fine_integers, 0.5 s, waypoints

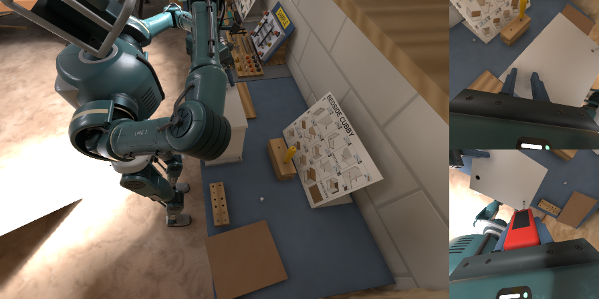R 320 -75 1298, -1 -1 -100, 64 -77 0, 42. L 413 104 1118, 32 -55 -77, -87 -50 0, 30. Base. Camera 286 -575 1712, 9 53 -85, 99 -15 1
32006,-7500,129844,29537,10582,-187,4182,41350,10430,111818,23129,-13376,8353,2982,0,0,0

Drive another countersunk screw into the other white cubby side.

32036,-7457,129540,29523,10587,-198,1953,41364,10537,110606,23139,-13372,8355,2982,9,13,1
